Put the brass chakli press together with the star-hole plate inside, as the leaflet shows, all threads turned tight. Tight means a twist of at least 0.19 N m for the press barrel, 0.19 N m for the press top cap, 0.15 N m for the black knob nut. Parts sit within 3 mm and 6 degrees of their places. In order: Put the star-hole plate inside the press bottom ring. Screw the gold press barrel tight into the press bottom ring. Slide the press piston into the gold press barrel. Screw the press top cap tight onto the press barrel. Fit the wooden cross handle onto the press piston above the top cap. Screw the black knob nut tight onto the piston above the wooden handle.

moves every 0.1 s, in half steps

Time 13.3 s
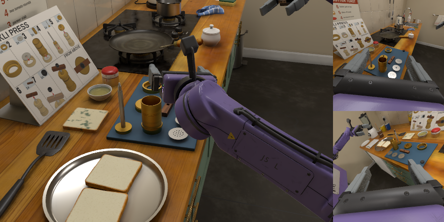C533 R583583526427531440445525580094e696606543 L502581417481517597598513516094e581589319

hold
B502500506
B507500521
R498500500 B513500540
L497502497 B517501554
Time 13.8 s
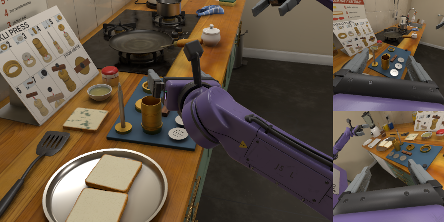C533 R574583523431531434439525575094e687606547 L501581408474517595596513524094e585589317

R492502498 B519501557
R497500497 B517501550
B511500533
B504500514
R509498504 L505496503
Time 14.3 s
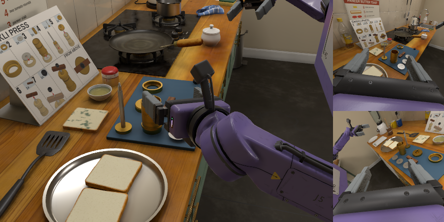C533 R557583515441532426430526567094e663606555 L500581392462517591592513536094e597590312

hold
R502500502 L500500502
hold
hold
hold
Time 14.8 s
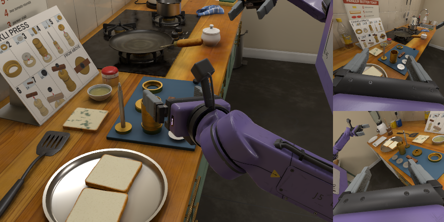C533 R558583515440531426430525567094e664606555 L500581392463517591593513536094e597589312

hold
R484510499507502497500
R464522494516502493500
R438542484530504486500
R423558477543506481500
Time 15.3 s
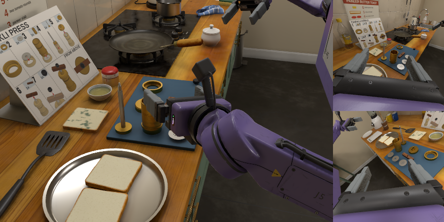C533 R551588514441543431433521571094e660601560 L500581392462517591593513536094e597589312

R414570471552508477500
R416576465559508476493
R419580458559506474500
R423582450559506474488
R427586443553504475500
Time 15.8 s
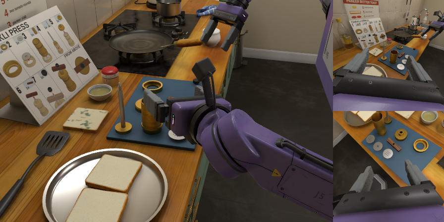C533 R534604506450576457438503578080e631567576 L500581393462517591592513536094e597590312

R429588433546502475494
R434588420535500479500e308398423
R440586409527498481500
R449586399511494486500
R456584394503494488500
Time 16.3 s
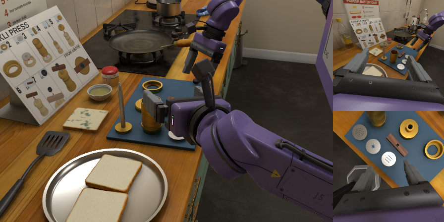C533 R518625486466592479436494577074e590545560 L500581392462517591593513536094e597589312

R467576397493494492500
R477564407491496496500
R485548427490496500500
R493534449
R496518472496498501500
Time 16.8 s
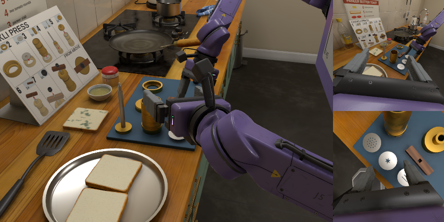C533 R513638469469591474434499575074e573551547 L500581392462517591593513536094e597589312

hold
R500502498498500500500
hold
hold
R497510497
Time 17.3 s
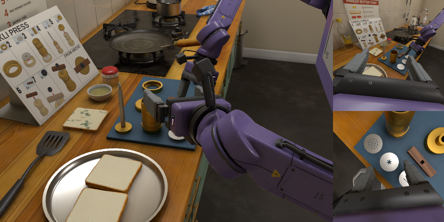C533 R513638468469591473434500575074e572552547 L500581392462517591593513536094e597589312

R491522494
R488536491
R484540488
R486538489
R490530492
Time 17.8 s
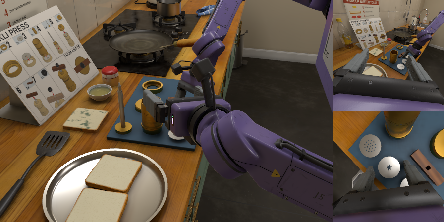C533 R510645466470591473434500575074e568556543 L500581392462517591593513536094e597589312

R495518495
R498508498
hold
R500500500500500500460
R500500500500500500460
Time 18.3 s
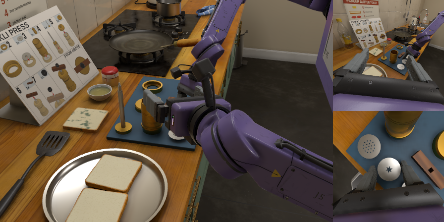C533 R510648466469591473434500575062e567557542 L500581392462517591593513536094e597589312

R500500500500500500460
R500500500500500500490
R500500500500500500490
R500500500500500500490
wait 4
R499482506502496500500
R495464513506488501500
R478450542514474501500
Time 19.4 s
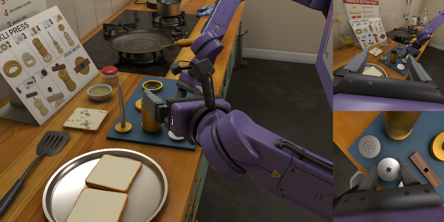C533 R509645467470592473432499573054e568556543 L500581392462517591593513536094e597589312

R464452572523460499500
R449462599529446496500
R444476613532436493500
R443488619535430489500
R445494619533426489500
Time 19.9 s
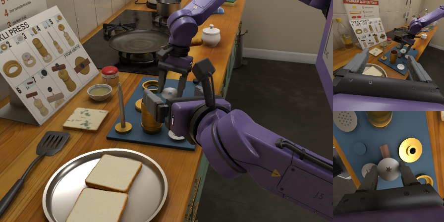C533 R498637490484598485406490533054e570552544 L500581392462517591593513536094e597589312

R446500617532426486500
R444502617528430486500
R448506607521442486500
R453508594515454489500
R464514570510468492500
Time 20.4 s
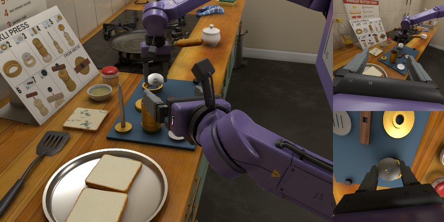C533 R487638514499600498401499486054e565556538 L500581392462517591593513536094e597589312

R478516544507480495500
R489512522
hold
R500502502
hold
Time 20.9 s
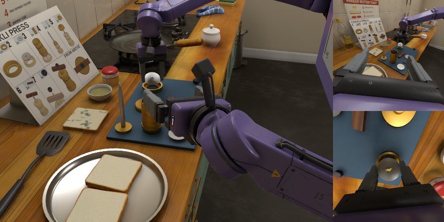C533 R484640519500600500402500480054e563559535 L500581392462517591593513536094e597589312

hold
R500504498
R500508498
R500514498
R500518500
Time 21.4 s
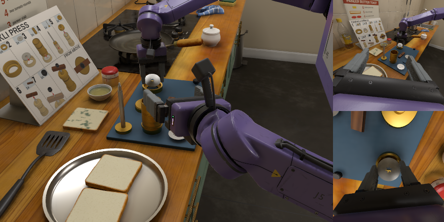C533 R485642518500600500402500480054e562560535 L500581392462517591593513536094e597589312

R500522500
R500520500
R500514500
R500506500500500500512
hold
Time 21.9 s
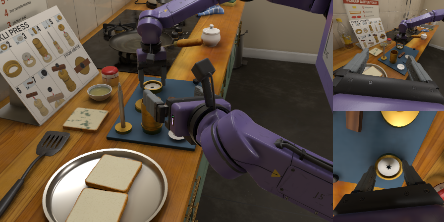C533 R484645518500600500402500480066e562562535 L500581392462517591593513536094e597589312

hold
hold
R501482496
R501462488500498500500
R503440458
R505432423500496500503
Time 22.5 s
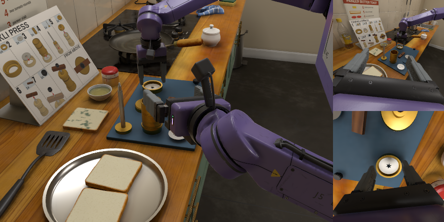C533 R484640516500600500402500480066e562559534 L500581392463517591593513536094e597589312

R506432391500494500500
R505440374500492500505
R505448366500492500500
R505456364500492500500
R506460362500492500500
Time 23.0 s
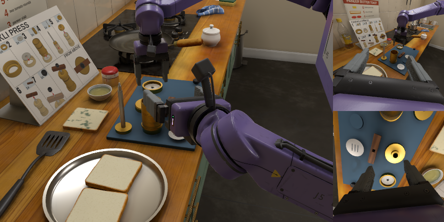C533 R485627488500600500403500474074e559552523 L500581392462517591593513536094e597589312

R507464364500492500500
R505470374
R504478390500496500503
R504488417
R502494443498496500500
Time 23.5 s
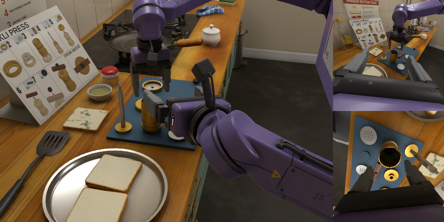C533 R486620461500600501405500470077e557552505 L500581392462517591593513536094e597589312

R503498470
R501500488
R500500498500500502500
hold
hold
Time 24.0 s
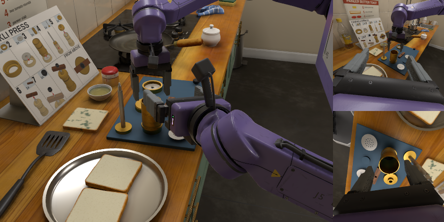C533 R486620458500600500405500469077e556552503 L500581392462517591593513536094e597589312

hold
hold
R499512504
R497526505
R497540505500502498500
R497544503
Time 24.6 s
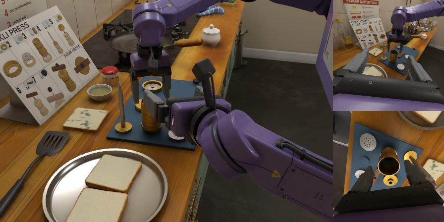C533 R486624458500600500405500469077e556555503 L500581392462517591593513536094e597589312

R500542502
R500534500
R502522500
hold
hold
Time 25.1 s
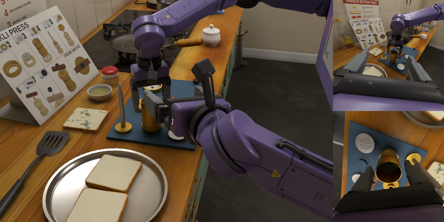C533 R486631458500600500405501470077e555558502 L500581392462517591593513536094e597589312

R500498500500500500460
R500498500500500500460
R500498500500500500460
R500500500500500502490
R500500500500500502490
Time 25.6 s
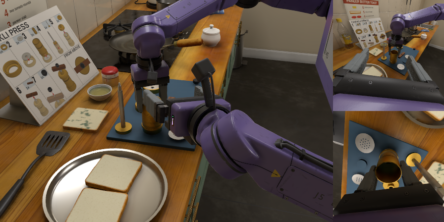C533 R486631458500600500405500470057e555558502 L500581392462517591593513536094e597589312

R500500500500500500490
hold
hold
hold
hold
hold
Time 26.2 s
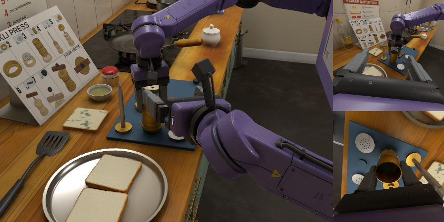C533 R486631458501600500405501470058e555558502 L500581392462517591593513536094e597589312

R500480502500496502500
R499460512500492502500
R498442547500482500500
R498438584500474500500e514452556
R497450618500464500500
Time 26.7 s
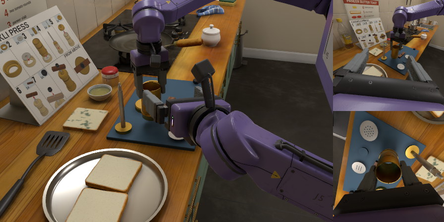C533 R486622468500600500409500458058e556553508 L500581392463517591593513536094e597589312

R495464636500458500500
R495480644500454500500
R495490644500452500500
R495498642500454500500
R496504640500456500500
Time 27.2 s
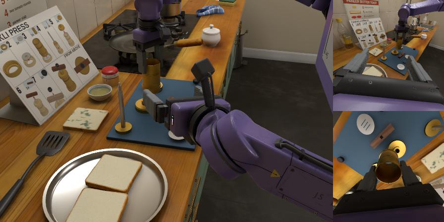C533 R484619499500600500429499429058e562548527 L500581392463517591593513536094e597590312

R496510628500464500500
R498516610500472500500
R498522575502482500500
R500524545502490500500
R500518518
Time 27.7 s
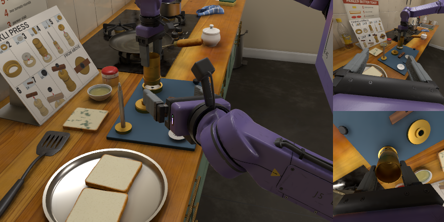C533 R484624519500600500443500418058e565552536 L500581393462517591593513536094e597589312

hold
R500498500500500500500
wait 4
R502500500
R502502500
R502508500
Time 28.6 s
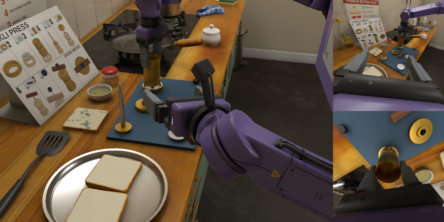C533 R484625519500600500443500418058e565553537 L500581392462517591593513536094e597589312

R502514500
R502518498
R502516498
R500510500
hold
